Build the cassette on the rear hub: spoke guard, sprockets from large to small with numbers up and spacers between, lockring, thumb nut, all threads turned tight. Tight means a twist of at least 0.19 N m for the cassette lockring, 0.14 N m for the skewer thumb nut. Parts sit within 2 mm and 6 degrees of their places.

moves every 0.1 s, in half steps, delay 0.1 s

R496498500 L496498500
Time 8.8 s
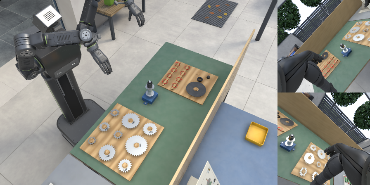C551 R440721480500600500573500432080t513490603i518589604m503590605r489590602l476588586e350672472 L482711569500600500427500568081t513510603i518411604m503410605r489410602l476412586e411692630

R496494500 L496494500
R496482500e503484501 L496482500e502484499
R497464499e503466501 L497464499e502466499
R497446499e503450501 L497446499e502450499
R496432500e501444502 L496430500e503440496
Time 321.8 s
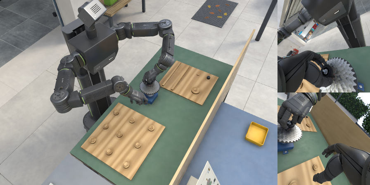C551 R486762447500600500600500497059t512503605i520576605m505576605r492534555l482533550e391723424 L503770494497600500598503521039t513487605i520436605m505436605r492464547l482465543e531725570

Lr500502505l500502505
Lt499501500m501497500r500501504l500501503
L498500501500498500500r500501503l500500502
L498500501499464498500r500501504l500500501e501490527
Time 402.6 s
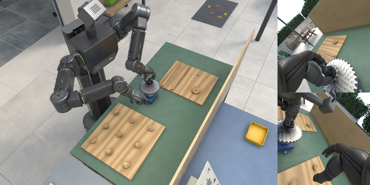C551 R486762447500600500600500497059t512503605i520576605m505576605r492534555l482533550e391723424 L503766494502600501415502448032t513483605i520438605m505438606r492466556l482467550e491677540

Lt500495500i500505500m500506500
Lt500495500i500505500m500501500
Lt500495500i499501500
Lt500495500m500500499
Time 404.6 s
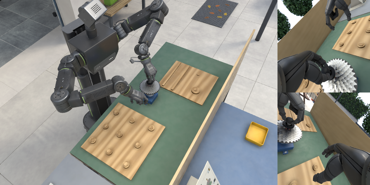C551 R486762447500600500600500497059t512503605i520576605m505576605r492534555l482533550e391723424 L503766494500600500460500592017t513475604i520446605m505444605r492466548l482465543e523699583

L500498500496632500500e532588542
L500498500496632500500
L499498498496634502500
L499498498496638502500
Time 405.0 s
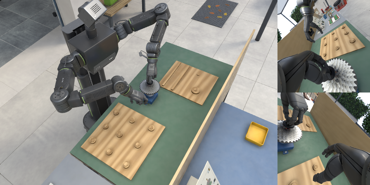C551 R486761447500600500600500497059t512503605i520576605m505576605r492534555l482533550e391723424 L504766495501600500530500595017t513475604i520446605m505445605r491465547l482465543e528712587

L497498499497642504500e519558426
L496498500497644504500e511536401
L495496498498630505500t498489496i499505498r500499500
L495496498500590504500
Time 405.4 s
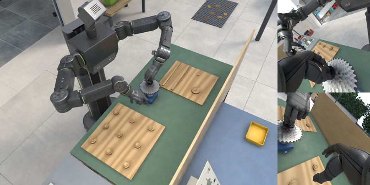C551 R486761447500600500600500497059t512503605i520576605m505576605r492534555l482533550e391723424 L504766495500600499587500549017t515475604i521446606m505445605r491465547l482465543e530719576

hold
L494496501500520500500
hold
hold
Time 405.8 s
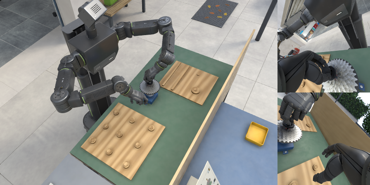C551 R486762447500600500600500497059t512503605i520576605m505576605r492534555l482533550e391723424 L504766494498600499597503522017t514476604i520446605m505446605r491464547l482465543e530720571

Lt497488497i499504499m500504498
Lt498493498i499502499m500502499
Lt500499500i500501500m500501500
Lt500501500i500499500m500499500
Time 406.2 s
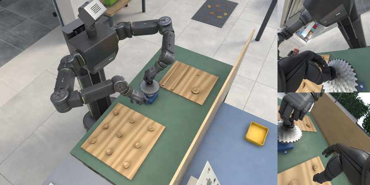C551 R486761447500600500600500497059t512503605i520576605m505576605r492534555l482533550e391723424 L504766494498600499598503522018t514476604i520446605m505445605r491464547l482465543e530720571

Lt500501500i500498500m500498500
Lt500501500i500497500m500497500
Lt500501500i500497500m500497500
Lt499505499i500494500m500494500r500500501l500500501
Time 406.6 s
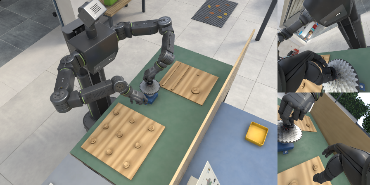C551 R486762447500600500600500497059t512503605i520576605m505576605r492534555l482533550e391723424 L503766494498600499598502521024t515479605i520444605m505443605r491464547l482465543e530720570

Lt498506499r500501503l500501502
Lt498504500i500496500r500503504l500502505
Lr500501505l500501503
L498500501500484500500
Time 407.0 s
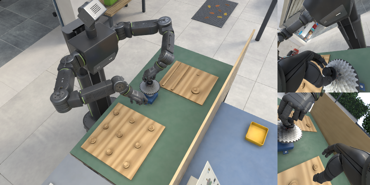C551 R486762447500600500600500497059t512503605i520576605m505576605r492534555l482533550e391723424 L503766494498600499598502521034t513485604i520438605m505438605r491466551l482467546e530720570

L499500503500444500500t500499500r500499503l501500501e500488543
L499500503500404500500r500500502
L500498504500376500500l500500501e491462589
L497498504498366501500r500500501l500500501
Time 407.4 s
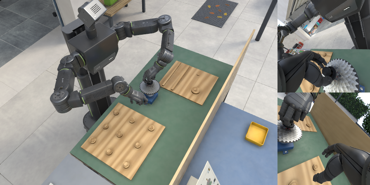C551 R486762447500600500600500497059t512503605i520576605m505576605r492534555l482533550e391723424 L504766494500600500586501551034t513484604i520438605m505437605r492466554l482467548e530717579

L496496502496364502500r500500501l500500501
L494496501496364500500l500500501
L494496501496368500500l500500501e478440518
L494494501494370501500e488464495
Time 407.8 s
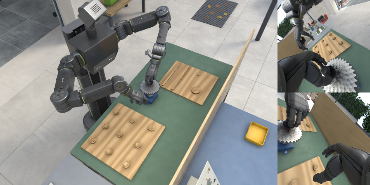C551 R486761447500600500600500497059t512503605i520576605m505576605r492534555l482533550e391723424 L504767495501600500529499596034t513484604i520438605m505437605r492466555l482467549e526707588

L496494500494366501500l501500501
L496494497493362499500
L498494496494358497500e480448399
L497494495495358496500e454416372
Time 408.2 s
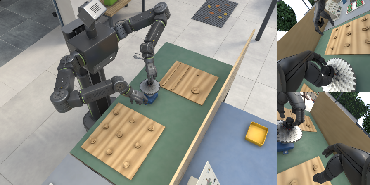C551 R486762447500600500600500497059t512503605i520576605m505576605r492534555l482533550e391723424 L503767495499600500458499591034t513484604i520438605m505437605r492466555l482467550e525702580

L498496496497358495500e416382355
L499496498499356494500e378366348
L501496502501354493500e353376352
L502494504501354493500e363414367
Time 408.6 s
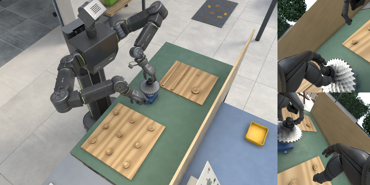C551 R486762447500600500600500497059t512503605i520576605m505576605r492534555l482533550e391723424 L503767494499600500407500536034t513484604i520438605m505437605r492466555l482467550e510683558

L502492504501354493500e375448381
L501494502500362496500e393474398
L500496500501400497500
L498496501499442498500
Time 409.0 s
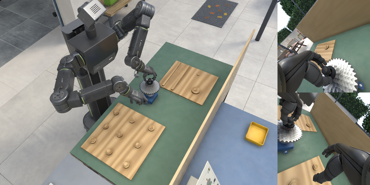C551 R486762447500600500600500497059t512503605i520576605m505576605r492534555l482533550e391723424 L503766494501600501408502461034t513484604i520438605m505437605r492466555l482467550e493677542

hold
hold
hold
hold
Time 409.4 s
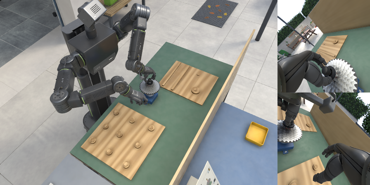C551 R486761447500600500600500497059t512503605i520576605m505576605r492534555l482533550e391723424 L503766494502600501416502446034t513484604i520438605m505437605r492466555l482467550e491677540

Lt500497500i500502500m500503500
Lt500495500i500504500m500505500
L499500503i500504500m500505500
Lt500496500i500504500m500505500
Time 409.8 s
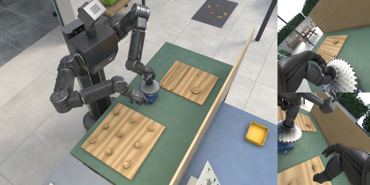C551 R486762447500600500600500497059t512503605i520576605m505576605r492534555l482533550e391723424 L503766494502600501416502446026t513480604i520441605m505442605r492466555l482467550e491677540

Lt500496500i500504500m500505500
Lt500496500i500504500m500505500
Lt500496500i499500500m500500499
Lt500499500i499501500m500502499
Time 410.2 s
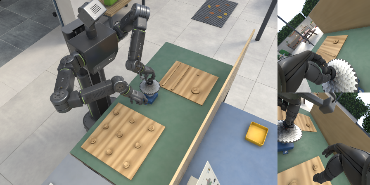C551 R486762447500600500600500497059t512503605i520576605m505576605r492534555l482533550e391723424 L503766494502600501416502446020t513477605i520443605m505444605r492466555l482467550e491677540

Lt500495498i499503499m500504498r500500499
Lt500491497i499506499m500507498r500500497l500500498
L499500503500506500500t501490497i499507499m499508498
L499498503500542500500e500488518
L499498503500584500500r500500498l501500498
L499498503500618500500t500490497i500505498m500506498r500500498e552494572
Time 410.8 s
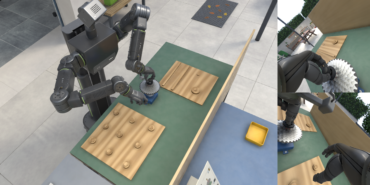C551 R486762447500600500600500497059t512503605i520576605m505576605r492534555l482533550e391723424 L503766494502600501408502462018t513476604i519445606m504446605r492466552l482467547e491675543

L497500504500634500500r500500498l500500498e588514596
L496500502500640500500e603532613
L496500502500642500500r500500498l500500498e622566630
L496498500500642500500e633602642
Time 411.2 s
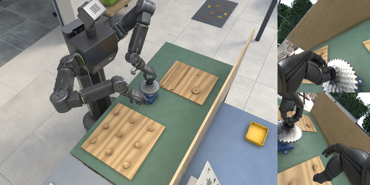C551 R486762447500600500600500497059t512503605i520576605m505576605r492534555l482533550e391723424 L503766494502600500403502525018t513476604i520445605m505446605r492466551l482467546e505678559

L496498502498642501500e625626649
L499498503497642499500r500499498l500499499e593620641
L499498503497640499500e565610622
L499498503497636499500
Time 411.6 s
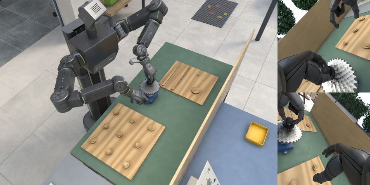C551 R486762447500600500600500497059t512503605i520576605m505576605r492534555l482533550e391723424 L503766494501600500449500586017t512475604i520445605m504445605r492466548l482466544e522696581

L498498501496630500500
L500498500496626502500
L499498498496626502500
L499496498496630502500e527572474
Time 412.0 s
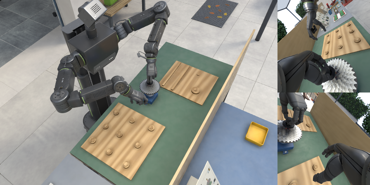C551 R486762447500600500600500497059t512503605i520576605m505576605r492534555l482533550e391723424 L503766495501600500518500598017t513475604i520445605m504445605r492465548l482466544e526707588

L497498499497636504500
L497498499497642504500e519556422
L496498500498644505500
L496496500498622505500
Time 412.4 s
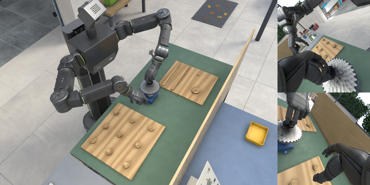C551 R486761447500600500600500497059t512503605i520576605m505576605r492534555l482533550e391723424 L504767494501600500579500562017t514475604i520445605m504446605r492465548l482466544e530717578

L494496501500580504500
Lt498490497m501505498r500499499l500499499
hold
hold
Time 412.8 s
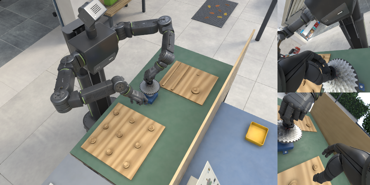C551 R486762447500600500600500497059t512503605i520576605m505576605r492534555l482533550e391723424 L504766494498600499597502523018t513476604i520445605m505447605r492465547l482465543e530719571

hold
hold
Lt500494499i499502500m500502499
Lt501500500i500499500m499500500
Lt500501500m500499500
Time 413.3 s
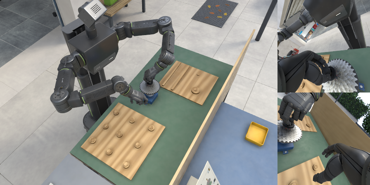C551 R486761447500600500600500497059t512503605i520576605m505576605r492534555l482533550e391723424 L503766494498600500598502522020t513478604i520445605m505446605r492465547l482465543e530719570

Lt500501500i500498500m500498500
Lt500501500i500497500m501497500
Lt500502500i500497500m500497500
Lt500505500i500495500m500493500r500500502l500501503
Lt500505500r500501503
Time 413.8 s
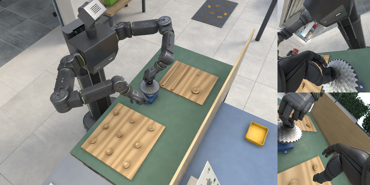C551 R486761447500600500600500497059t512503605i520576605m505576605r492534555l482533550e391723424 L503766494498600500598502522026t513481604i520442605m505443605r492465547l482465543e530719570

Lt500503500r500501506l501502505
Li500498500l500500503
L498500501499478498500l500500502e500492516
L498500501499436498500r500500502l500500501
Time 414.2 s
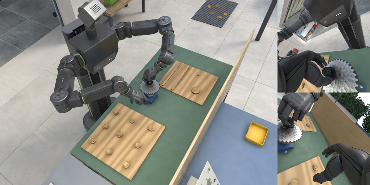C551 R486762447500600500600500497059t512503605i520576605m505576605r492534555l482533550e391723424 L503766494498600500598502522034t513484604i520438605m505437605r492466553l482466548e530719571

L499500503499396498500l500500501e497474579
L500498504498372501500r500500502l500500501
L497496504496364502500l501501502e482446580
L496496502496364502500
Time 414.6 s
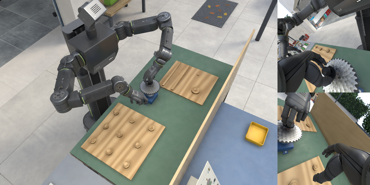C551 R486761447500600500600500497059t512503605i520576605m505576605r492534555l482533550e391722424 L504767494500600500573500569035t513485604i520437605m505437605r492466555l482466549e529714583

L496496500495368503500
L494496501494372501500e475438513
L494494501496374500500e488464495
L496494500496370500500
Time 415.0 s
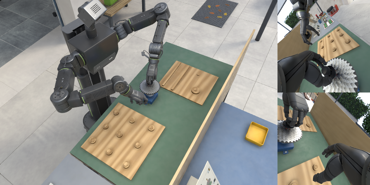C551 R486761447500600500600500497059t512503605i520576605m505576605r492534555l482533550e391723424 L503767495500600500509500600035t513485604i520437605m505437605r492466556l483467550e525703587

L498494496495364498500
L500494496494358497500e478448399
L497494495495356496500e457424373
L496494497497356495500e418394355
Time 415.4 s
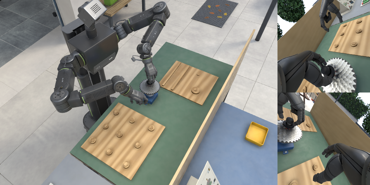C551 R486762447500600500600500497059t512503605i520576605m505576605r492534555l482533550e391723424 L503767495499600500440499580035t513485604i520437605m505437605r492466556l483467550e522697575

L497496499499356494500e380378348
L501496502499356494500e364390355
L504494503501354493500e368422367
L502494504501354493500e377452380
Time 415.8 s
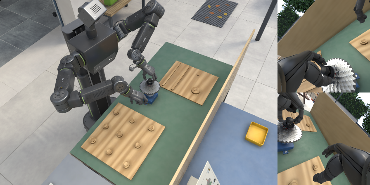C551 R486762447500600500600500497059t512503605i520576605m505576605r492534555l482533550e391723424 L503767494500600500401500516035t513485604i520437605m505437605r492466556l483467550e504680553

L501494502500362496500e400478397
L498496501500398496500
hold
hold
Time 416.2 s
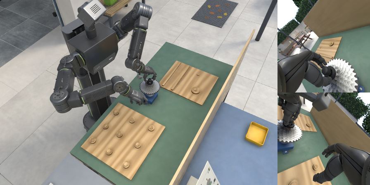C551 R486762447500600500600500497059t512503605i520576605m505576605r492534555l482533550e391723424 L503766494502600501414502450035t513485604i520437605m505437605r492466556l483467550e492677540

hold
hold
hold
Lt500497500i500502500m500503500
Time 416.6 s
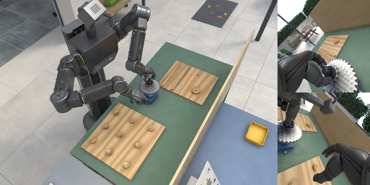C551 R486762447500600500600500497059t512503605i520576605m505576605r492534555l482533550e391723424 L503766494502600501417503445035t513485604i520437605m505437605r492466556l483467550e491677540

Lt500495500i500504500m500505500
Lt500495500m500505500
Lt500496500i500504500m500505500
Lt500496500i500504500m500505500
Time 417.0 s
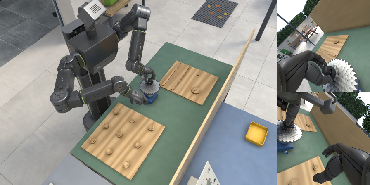C551 R486762447500600500600500497059t512503605i520576605m505576605r492534555l482533550e391723424 L503766494502600501417503445024t513479604i520442605m505443605r492466556l483467550e491677540

Lt500496500i500504500m500505500
Lt500496500i500504501m500500499
Lt499500500i499499500m500502499
Lt500495499i499501500m500504499r500500499l500500499
Lt501491497i499504498m500507498r500500497l500500498
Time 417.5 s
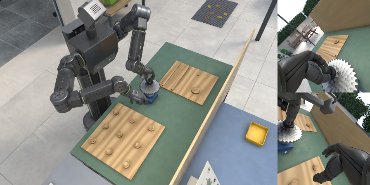C551 R486762447500600500600500497059t512503605i520576605m505576605r492534555l482533550e391723424 L503766494502600501417503445020t513477605i520443605m505444606r492466555l482467550e491677540

L499500503500506500500t501489496i499506498m500507497
L499500503500542500500t501490497l501500498
L499498503500584500500t501489498m500508498r500500498l501500498
L499498503500618500500t500489497m500507498r500500498e539486572
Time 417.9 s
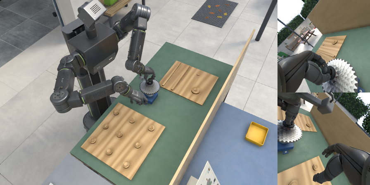C551 R486762447500600500600500497059t512503605i520576605m505576605r492534555l482533550e391723424 L503766494502600501408503460018t513476604i519445605m505446605r492466552l483467547e492676542

L499498503500634500500i500505499r500500498l500500498e563498593
L498498501500640500500e593524611
L496498502501642502500r499500498l500500498e622562630
L496498500498644501500e639604646
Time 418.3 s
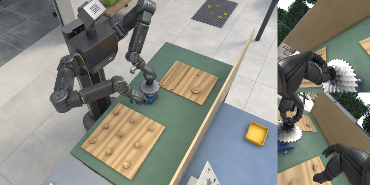C551 R486761447500600500600500497059t512503605i520576605m505576605r492534555l482533550e391723424 L503766494502600500406501533018t512476604i520445605m505446605r492466550l483467545e505678558

L496498502498644501500t501489497r500500498l500499498e626622650
L499498503497642499500e596624641
L499498503497642499500e565612622
L499498503497638499500t502489497r500499499l500499499
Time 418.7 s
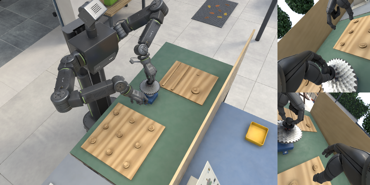C551 R486762447500600500600500497059t512503605i520576605m505576605r492534555l482533550e391723424 L503766494500600500457500590018t512476604i520446605m505445605r492466548l482466544e522696580

L498498501496634500500
L498498501496632500500
L499498498494630501500
L499498498496632502500r499499499l500499500
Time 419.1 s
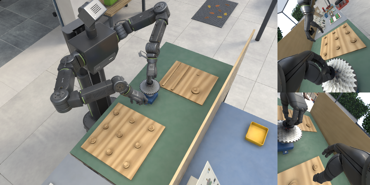C551 R486761447500600500600500497059t512503605i520576605m505576605r492534555l482533550e391723424 L504767495501600500536500593018t513476604i520446605m505446605r492465547l482466543e526707588

L497498499497638504500e526570443
L496498500498642505500
L495498498498644505500e512544399
L493498499498618505500
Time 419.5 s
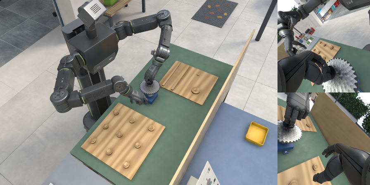C551 R486762447500600500600500497059t512503605i520576605m505576605r492534555l482533550e391723424 L504767494501600499585500552018t514476604i520445605m505446605r491464547l482465543e530717578

L494496501500576504500
hold
Lt498489497
hold
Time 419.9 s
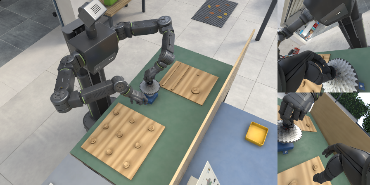C551 R486762447500600500600500497059t512503605i520576605m505576605r492534555l482533550e391723424 L504766494498600499597502522018t514476604i520446605m505446605r491464547l482465543e530719571

hold
L496498500500502500500i500503499
Lt499495499i500501500m500503499
Lt501500500i500499500m500499500
Lt500501500
Lt500501500i500498500m500498500
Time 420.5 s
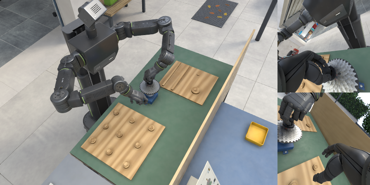C551 R486761447500600500600500497059t512503605i520576605m505576605r492534555l482533550e391723424 L503766494498600499598502521021t514479605i520445605m506445605r491464547l482465543e530719570

L496498502t500501500i500497500m500497500
Lt500502500i500496500m500496500
Lt499505500i500495500m500493500r500502502l500500502
Lt499505500r500502505l500502504
Lt499503500i500497500r500501504l501503504
